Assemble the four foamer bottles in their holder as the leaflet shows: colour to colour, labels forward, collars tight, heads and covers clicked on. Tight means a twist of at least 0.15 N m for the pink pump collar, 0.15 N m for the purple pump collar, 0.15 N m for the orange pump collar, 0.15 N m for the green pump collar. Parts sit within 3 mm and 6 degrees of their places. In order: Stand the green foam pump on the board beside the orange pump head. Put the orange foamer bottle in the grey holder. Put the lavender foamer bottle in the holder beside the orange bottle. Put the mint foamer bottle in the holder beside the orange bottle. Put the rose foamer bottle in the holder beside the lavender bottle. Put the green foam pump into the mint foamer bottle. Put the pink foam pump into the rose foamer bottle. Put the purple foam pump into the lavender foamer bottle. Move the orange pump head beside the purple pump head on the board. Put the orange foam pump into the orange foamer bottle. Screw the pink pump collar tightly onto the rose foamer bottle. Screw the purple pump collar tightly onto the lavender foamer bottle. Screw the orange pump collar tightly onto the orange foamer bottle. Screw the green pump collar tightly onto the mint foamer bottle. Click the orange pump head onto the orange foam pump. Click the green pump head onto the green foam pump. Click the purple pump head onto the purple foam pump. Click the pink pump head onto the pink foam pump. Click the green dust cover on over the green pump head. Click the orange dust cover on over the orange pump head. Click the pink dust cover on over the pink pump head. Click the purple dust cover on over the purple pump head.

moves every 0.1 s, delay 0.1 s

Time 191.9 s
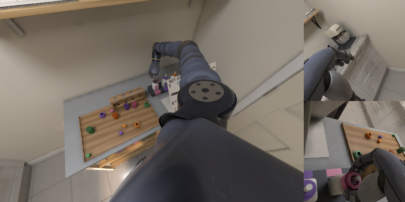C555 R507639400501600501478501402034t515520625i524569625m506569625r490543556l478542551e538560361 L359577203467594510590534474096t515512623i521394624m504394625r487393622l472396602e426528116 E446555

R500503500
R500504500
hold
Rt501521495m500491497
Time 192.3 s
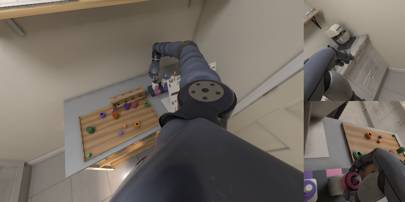C555 R506639400501600501478501402034t515520625i523569625m506569625r490543556l478542551e538561361 L359577203467594510590534474096t515512623i521394624m504394625r487393622l472396602e426529116 E446555

Rt501522495i499492498
Rm500490497
Ri499491498
R501498500
R501492500
R500489501
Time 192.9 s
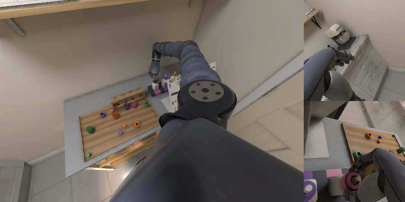C555 R507637400501600501478501402034t515520625i524569625m506569625r490543556l478542551e539560360 L359577203467594510590534474096t515512623i521394624m504394625r487393622l472396602e426528116 E446555

R500490500
hold
R500501500
R500504500
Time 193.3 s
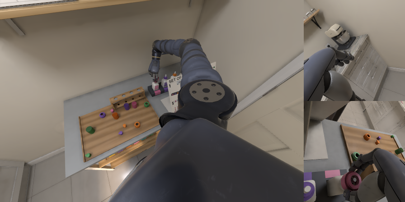C555 R507635400501600501478501402034t515520625i524569625m506569625r490543556l478542551e540559361 L359577203467594510590534474096t515512623i521394624m504394625r487393622l472396602e426529116 E446555

R500504500t502520495i498492498
hold
R500501500
Rt501521495
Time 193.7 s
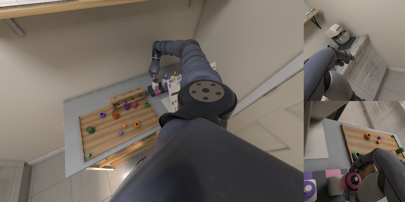C555 R507636400501600501478501402034t515520624i523569625m506569625r490543556l478542551e539559360 L359577203467594510590534474096t515512623i521394624m504394625r487393622l472396602e426528116 E446555

Rt501522495i499491498
hold
R499500499
R499501498500500501500
R500503498
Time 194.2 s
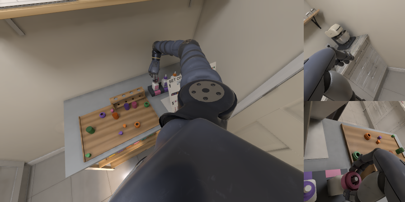C555 R506636400501600501478501402034t515520624i523569625m506569625r490543556l478542551e540559360 L359577203467594510590534474096t515512623i521394624m504394625r487393622l472396602e426528116 E446555

R500506499
R500506500e495500501
R500504500
R500502501
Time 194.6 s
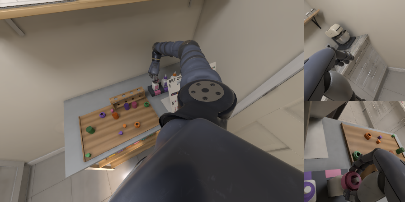C555 R506639399501600501478501402034t515520624i523569625m506569625r490543556l478542551e539560361 L359577203467594510590534474096t515512623i521394624m504394625r487393622l472396602e426528116 E446555

R501502501
R501503501
R501504501
hold
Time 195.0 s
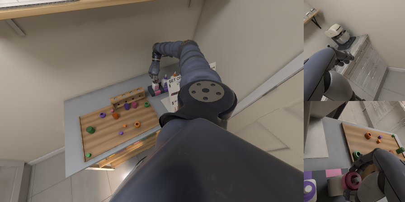C555 R506639400500600501478501402034t515520624i523569625m506569625r490543556l478542551e538560361 L359577203467594510590534474096t515512623i521394624m504394625r487393622l472396602e426529116 E446555

hold
R500498501
R501492500
R501489500
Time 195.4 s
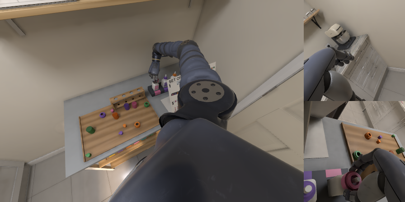C555 R506638400500600501478501402034t515520624i523569625m506569625r490543556l478542551e539559361 L359577203467594510590534474096t515512623i521394624m504394625r487393622l472396602e426529116 E446555

R500489500
R500495500
R500501500
R499504500
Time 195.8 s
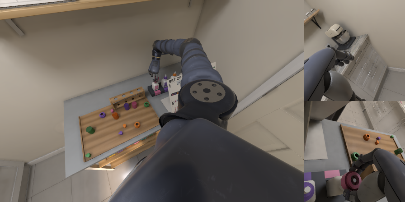C555 R507635400501600501478501402034t515520624i523569625m506569625r490543556l478542551e540558361 L359577203467594510590534474096t515512623i521394624m504394625r487393622l472396602e426529116 E446555

R500504500
R500503500t500521495m500489496
hold
hold
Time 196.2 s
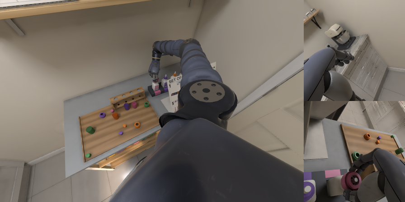C555 R506636400501600501478501402034t515520624i523569625m506570625r490543556l478542551e540559360 L359577203467594510590534474096t515512623i521394624m504394625r487393622l472396602e426529116 E446555

hold
R501501501500500499500
hold
R501504500
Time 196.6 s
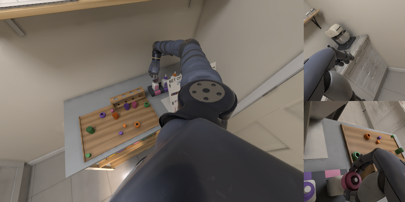C555 R507636400501600501478501402034t515520624i523569625m506570625r490543556l478542551e539559361 L359577203467594510590534474096t515512623i521394624m504394625r487393622l472396602e426529116 E446555

R501505500
R500505500
R499504500
R500503500
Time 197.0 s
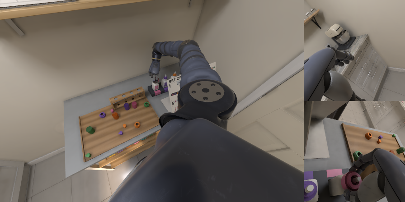C555 R507639400501600501478501402034t515520624i523569625m506570625r490543556l478542551e538560361 L359577203467594510590534474096t515512623i521394624m504394625r487393622l472396602e426529116 E446555

R500502500
R500503500
R500504500
hold
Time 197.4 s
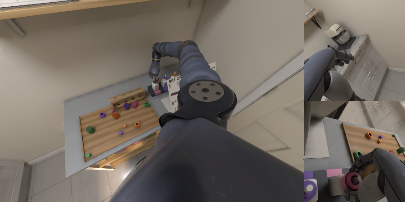C555 R507639400501600501478501402034t515520624i523569625m506569625r490543556l478542551e538561361 L359577203467594510590534474096t515512623i521394624m504394625r487393622l472396602e426529116 E446555

hold
R500498501t501523494
R501492501
R501489500
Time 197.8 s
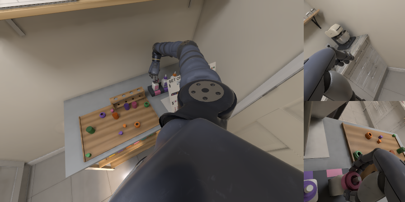C555 R507638400501600501478501402034t515520624i523569625m507569625r490543556l478542551e539560361 L359577203467594510590534474096t515512623i521394624m504394625r487393622l472396602e426529116 E446555

R500490499
R500495499
R500501500
R500504500
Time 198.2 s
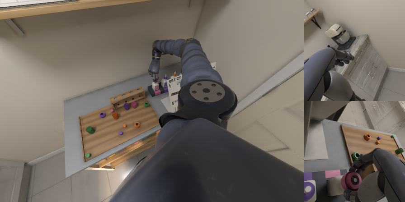C555 R507635400501600501478501402034t515520624i523569625m507570625r490543556l478542551e540559361 L359577203467594510590534474096t515512623i521394624m504394625r487393622l472396602e426529116 E446555

R500504500
R500502500
hold
R500500500
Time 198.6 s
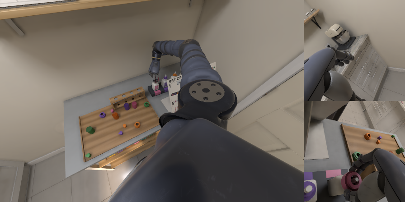C555 R507636400501600501478501402034t515520624i523569625m507570625r490543556l478542551e540559360 L359577203467594510590534474096t515512623i521394624m504394625r487393622l472396602e426529116 E446555

Rt501522495i500491498
hold
hold
R497500499500500499500
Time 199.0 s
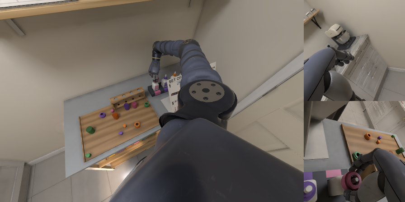C555 R507636400501600501478501402034t515520624i524569625m507570625r490543556l478542551e540559361 L359577203467594510590534474096t515512623i521394624m504394625r487393622l472396602e426529116 E446555

R495501498t502521495i498492498
R496504498t502520495
R499506499
R500505500
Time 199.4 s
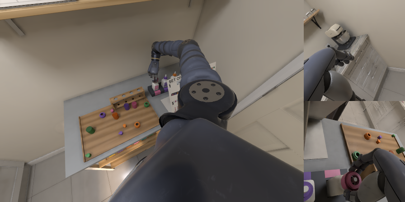C555 R506637400502600501478501402034t515520624i523569625m507570625r490543556l478542551e539560361 L359577203467594510590534474096t515512623i521394624m504394625r487393622l472396602e426529116 E446555

R501504500t501521495
R501503500
Rt501522495i499491498
R500501500
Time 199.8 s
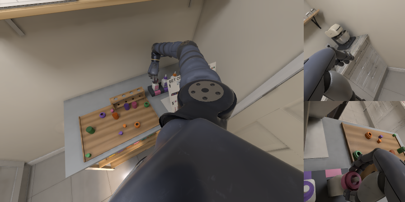C555 R506639399502600501478501402034t515520624i523569625m507570625r490543556l478542551e538561361 L359577203467594510590534474096t515512623i521394624m504394625r487393622l472396602e426529116 E446555

R500502500
hold
hold
hold
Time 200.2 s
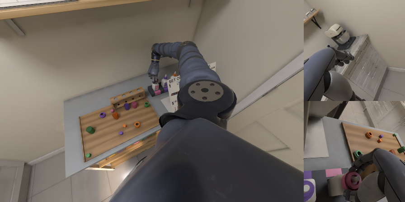C555 R506640399502600501478501402034t515520624i523569625m507570625r490543556l478542551e538561361 L359577203467594510590534474096t515512623i521394624m504394625r487393622l472396602e426529116 E446555

R500502499
R500504500500504500500
R500503500500522500500e515496498
R501501500501541500500
R502501500501550500500
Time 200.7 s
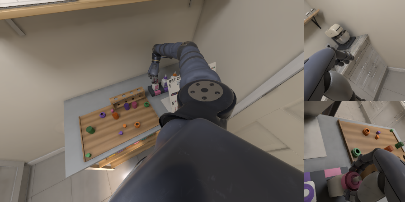C555 R506641400503600501457502410034t515520624i524569625m507570625r490543556l478542551e545560360 L359577203467594510590534474096t515512623i521394624m504394625r487393622l472396602e427529116 E446555

R502501500501553501500
R501501500502553501500
R501501500502552500500
R501501500501548500500
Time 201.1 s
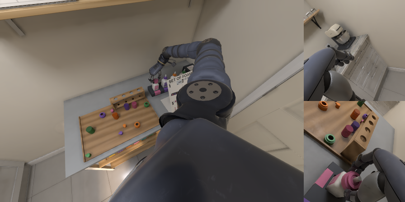C555 R505641400503600501406503467034t514520624i524569625m507570625r490543556l478542551e565554353 L359577203467594510590534474096t515512623i521394624m504394625r487393622l472396602e426529116 E446555

R502501500501545500500t503521495i499492498
R502502499501538500500
R502501499501528501500
R502501499501522500500
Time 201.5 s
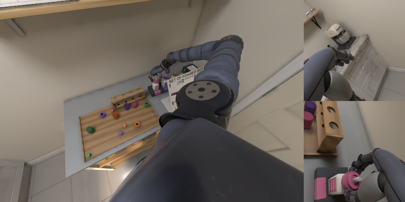C555 R506641400503600500403503522034t515520624i524569625m507570625r490543556l478542551e573550348 L359577203467594510590534474096t515512623i521394624m504394625r487393622l472396602e426529116 E446555

R501502499501520500500
R501502499500520500500t503522495i499491498m499488496
R501502499500520499500
R501502499500520499500
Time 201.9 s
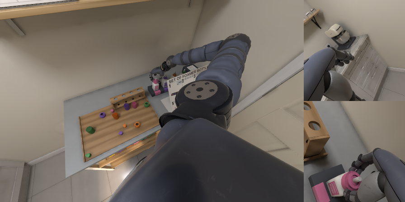C555 R506641400502600500416502555034t515520624i524569625m506570625r490543556l478542551e577548346 L359577203467594510590534474096t515512623i521394624m504394625r487393622l472396602e426529116 E446555

R501502499500520500500
R501502499500520500500
R501502499500520499500
R501502499500522499500
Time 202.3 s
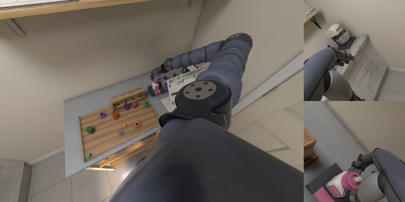C555 R506641400502600500436501577034t516520624i524569625m506569625r490543556l478542551e577548346 L359577203467594510590534474096t515512623i521394624m504394625r487393622l472396602e426529116 E446555

R501502499501531499500
R500502499501539499500
R500502499501545500500
R500502499501550500500t501522494
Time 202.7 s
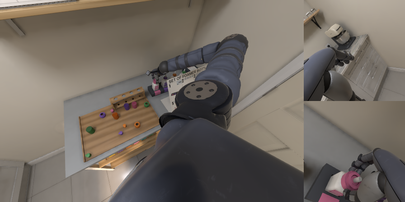C555 R506641400502600501481500598034t516520624i524569625m506569625r490543556l478542551e572551349 L359577203467594510590534474096t515512623i521394624m504394625r487393622l472396602e426529116 E446555

R500502499501552499500e465514520
R500502500500552499500
R499501500501552499500
R500502499501553499500t501523494
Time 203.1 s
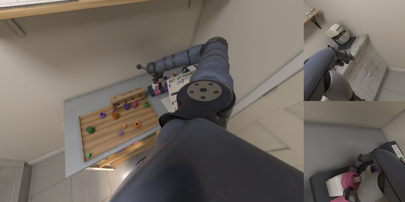C555 R506641400501600501555499583034t516521624i524569625m506570625r490543556l478542551e557556356 L359577203467594510590534474096t515512623i521394624m504394625r487393622l472396602e426529116 E446555

R500501499500553499500i498490498e459510512
R500501499500553499500
R499501500501552499500
R500501499501552500500
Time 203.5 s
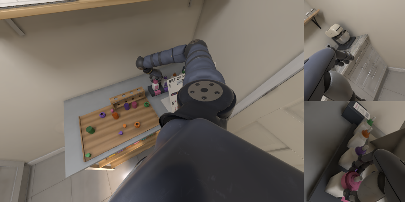C555 R506641400502600501598498519034t516521624i523570626m506570625r490543556l478542551e542561360 L359577203467594510590534474096t515512623i521394624m504394625r487393622l472396602e426529116 E446555

R500501499500538500500
R500501499500517500500t500522495
hold
hold
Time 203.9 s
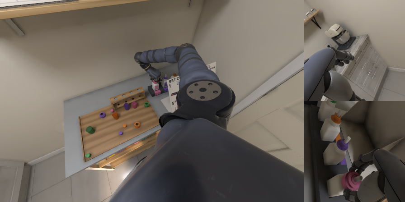C555 R506641399502600501596498474034t516521624i523570626m506570625r490543556l478542551e537564360 L359577203467594510590534474096t515512623i521394624m504394625r487393622l472396602e426528116 E446555

hold
Rt501520495i499491498m500489496
Rt500510498i500496499m500494498
Rt500499500i500501500m500500501
Rt500498500i500502500m500502500
Rt500498500i500503500m500503500
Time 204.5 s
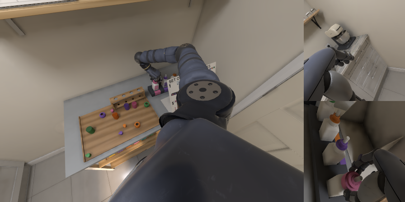C555 R506641399502600501596498474038t515518624i523571626m506571626r490543556l478542551e537564360 L359577203467594510590534474096t515512623i521394624m504394625r487393622l472396602e426529116 E446555

Rt500497500i500504500m500504499
Rt500494500i500508500m500507500r500498502l500499502
Rt500496500r500499504l500499503
Rt500498500i500504500r500498507l501497504
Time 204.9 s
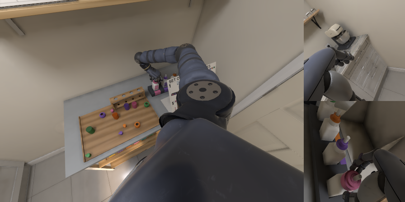C555 R506641399502600501597498474049t515514624i523578626m506578625r490542558l478541552e537564360 L359577203467594510590534474096t515512623i521394624m504394625r487393622l472396602e426528116 E446555

Rl501499505
Rt500501500m500501500r500500504
R500500501500486500500r500500502l500500503
R500500501500465500500r500500502
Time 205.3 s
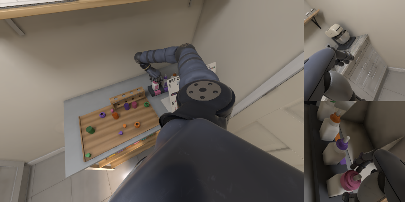C555 R506641399502600501598498483050t515514624i523579626m506579625r490541564l478539557e538563360 L359577203467594510590534474096t515512623i521394624m504394625r487393622l472396602e426529116 E446555

R501500500500452500500l500500502e525487498
R501500499500448500500r500500501
R501500499499447501500r500499501l501500501
R501500499499448500500
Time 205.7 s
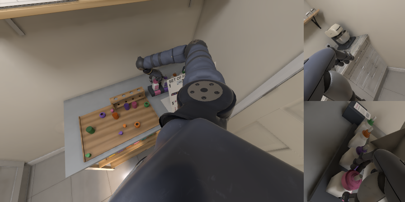C555 R506641400501600501583498556050t515514624i523579626m506579625r490541565l478539559e551558358 L359577203467594510590534474096t515512623i521394624m504394625r487393622l472396602e426529116 E446555

R500500500500448500500
R500500500500448501500
R501500500499448501500
R501500500500448501500
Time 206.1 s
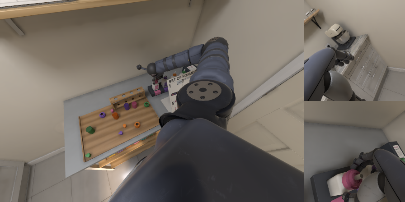C555 R506642399501600501517499598050t515514624i523579626m506579625r490540566l479539559e567553351 L359577203467594510590534474096t515512623i521394624m504394625r487393622l472396602e426528116 E446555

R500500500500451501500
R500500501500455500500
R501499502500462501500
R501499502500478501500
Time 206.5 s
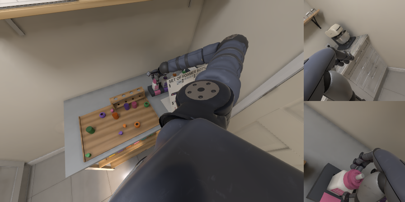C555 R506642399501600501451500587050t515514624i523579626m506579625r490540566l479539559e576548346 L359577203467594510590534474096t515512623i521394624m504394625r487393622l472396602e426529116 E446555

hold
R500500502
hold
Rt500505500i500495500m500495500
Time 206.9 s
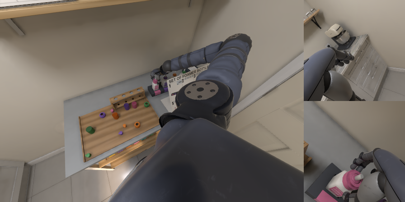C555 R506642400500600501446499584050t515514624i523579626m506579625r490540566l479539559e577548346 L359577203467594510590534474096t515512623i521394624m504394625r487393622l472396602e426528116 E446555

Rt500504500
Rt500510499i500495499m500496499r500500499l500500499
Rt500503500i500496500m500497500r500500501l500500501
Rt500503500i500495500m500495500l500500501
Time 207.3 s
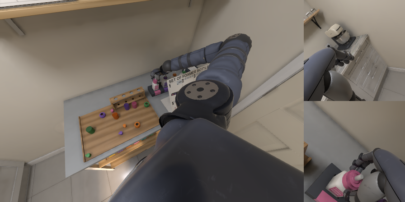C555 R506642400500600501446499584038t515521624i524574625m506575625r490540565l479539559e577548346 L359577203467594510590534474096t515512623i521394624m504394625r487393622l472396602e426528116 E446555

Rt500497500i500501500r500500501
Rt500504500i500498500m500499500l500500499
Rt501518496i499493498m500495498r500500497l500500498
Rt502525494i499488498m500492497l501500497
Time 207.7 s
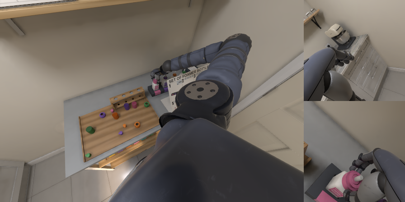C555 R506642400500600501446499584036t515521624i524572625m506573625r490540566l478539559e577548346 L359577203467594510590534474096t515512623i521394624m504394625r487393622l472396602e426528116 E446555

Rt501519495i499491498m500492497r500500497
R500500500500503500500t502520495i499489498m500490497r500500497l501501497
R500500499500518500500t502521495r500500497
R500500500500533500500t502521494i499488497r500500497l501501498
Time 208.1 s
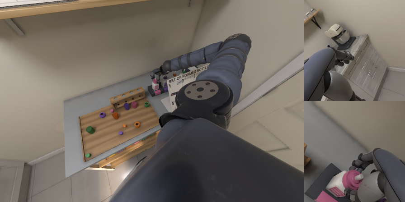C555 R506642399500600501456500590034t515523624i524572625m506572625r490540562l479540556e576549346 L359577203467594510590534474096t515512623i521394624m504394625r487393622l472396602e426529116 E446555

R500500500500542500500t502523493i498487497m500488496r500500497l500500498
R500500500500548500500t502526492i498486496l500500498
R499500500500551500500t503528491i498485496m499486495r500501497l500500498
R499500501500552500500t503527491l500501498e463513519
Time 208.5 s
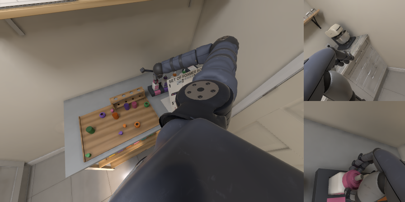C555 R506642400499600501515499599034t515523624i524571625m506572625r490540559l479540554e570552350 L359577203467594510590534474096t515512623i521394624m504394625r487393622l472396602e426528116 E446555

R500500500500552500500t503526492i498486497m500487496r500501498l500501498
R500500500499552499500t503525492i498487497m500488496r500501498
R500501500499552499500
R500500500499552500500t503523493i498487497m500488496r500502499l500501499
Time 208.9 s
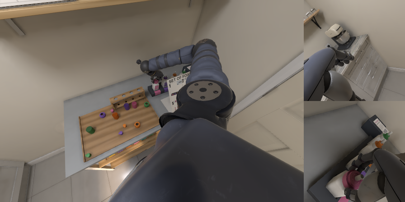C555 R506642400499600501586500551033t515523624i524572625m506572625r490541556l478541551e551559358 L359577203467594510590534474096t515512623i521394624m504394625r487393622l472396602e426529116 E446555

R500500500499552500500i498488497m500489496e466510507
R500500500499552500500t503522494
R499500499500540500500
R500500499500519499500
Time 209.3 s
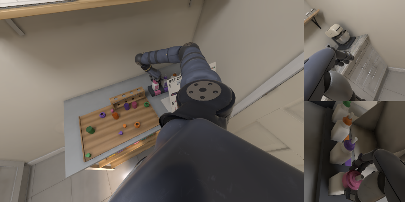C555 R506642399500600501598501481034t516523624i524572625m506572625r490543556l478542551e539563360 L359577203467594510590534474096t515512623i521394624m504394625r487393622l472396602e427528116 E446555

hold
hold
hold
hold
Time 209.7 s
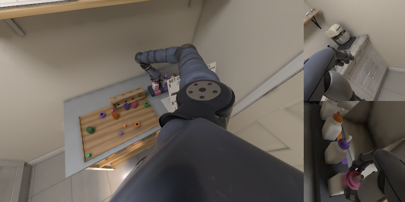C555 R506642400500600501597500477034t516523624i524572625m506572625r490543556l478542551e538564360 L359577203467594510590534474096t515512623i521394624m504394625r487393622l472396602e426529116 E446555

Rt501512498i499494499m500495499
Rt500499500i500499500m500499500
Rt500499500i500502500m500502500
Rt500498500i500503500m500503500
Rt500497500i500504500m500504500
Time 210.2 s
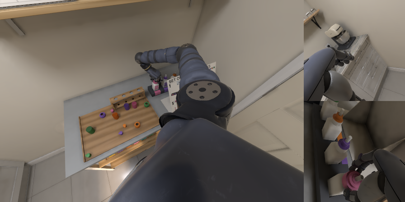C555 R506642400500600501597500477038t516520624i524573625m506574625r490543556l478542551e538564360 L359577203467594510590534474096t515512623i521394624m504394625r487393622l472396602e426529116 E446555

Rt500493500i500506500m500506500r500499502l500499501
Rt500494500m500504500r500497503l501497503
Rr500498506l500499504
Rt500499500r500499504l500499503
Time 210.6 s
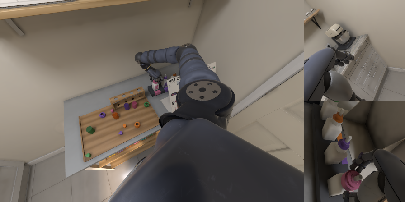C555 R506642400500600501597500477050t515515624i524579625m506579625r490541558l478540553e538564360 L359577203467594510590534474096t515512623i521394624m504394625r487393622l472396602e426529116 E446555

Rl501499506
R500500500500489501500r500500502
R500500500500469501500
R501500500500456500500r500500502
